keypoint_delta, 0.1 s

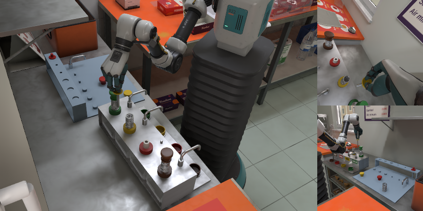R -97 733 905, 0 100 0, -44 0 -90, 4, tips 15 35 124, 24 53 125, 6 56 125, -10 43 56, -22 42 51. Base. Camera 1834, 5 67 74, 100 -7 0

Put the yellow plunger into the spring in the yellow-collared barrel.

R529500481496499496503499503t500513496i498494498m500493497r500500500l500500500 B500500500
